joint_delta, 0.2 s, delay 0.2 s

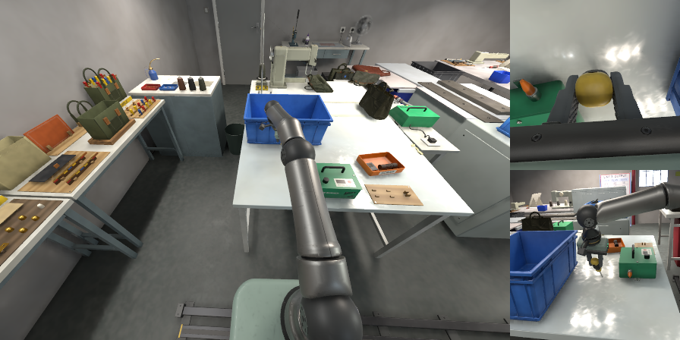R joints -5 65 8 36 -31 83 -69, 758 1 128, 1 -39 -92, 99 -12 6, 32. Torso joints 451. Base. Camera 12 152 704, 69 2 -72, 2 -100 0

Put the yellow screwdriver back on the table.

R536532587513537431510498 B500500500
